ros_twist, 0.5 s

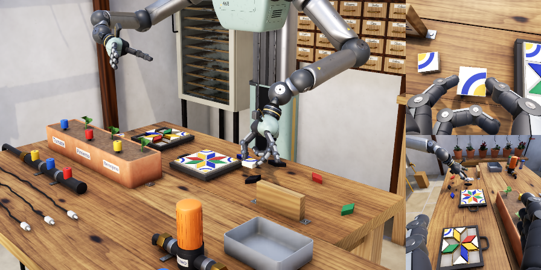R 552 -141 316, 6 95 -32, 100 -4 7, 126, tips 0 -75 145, 23 74 147, 0 74 147, -23 74 147. L 536 447 70, 63 5 -77, 8 -100 -1, 36, tips 0 26 144, 23 -103 128, 0 -28 147, -23 22 98. Base. Camera 1635 1422 646, -64 -70 -32, -73 68 -2

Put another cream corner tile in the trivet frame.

right_twist: {linear: {x: 0.000, y: -0.001, z: 0.000}, angular: {x: 0.00, y: 0.00, z: 0.00}}
right_gripper: {position: 0.126}
right_thumb: {thumb_x: 0.000, thumb_y: 0.000, thumb_z: 0.000}
right_index: {index_x: 0.000, index_y: 0.000, index_z: 0.000}
right_middle: {middle_x: 0.000, middle_y: 0.000, middle_z: 0.000}
right_ring: {ring_x: 0.000, ring_y: 0.000, ring_z: 0.000}
left_twist: {linear: {x: -0.041, y: -0.231, z: 0.005}, angular: {x: 0.00, y: 0.00, z: -0.01}}
left_gripper: {position: 0.021}
left_thumb: {thumb_x: 0.000, thumb_y: 0.000, thumb_z: 0.000}
left_index: {index_x: 0.000, index_y: 0.000, index_z: 0.000}
left_middle: {middle_x: 0.000, middle_y: 0.000, middle_z: 0.000}
left_ring: {ring_x: 0.000, ring_y: 0.000, ring_z: 0.000}
cmd_vel: {linear: {x: 0.000, y: 0.000}, angular: {z: 0.000}}
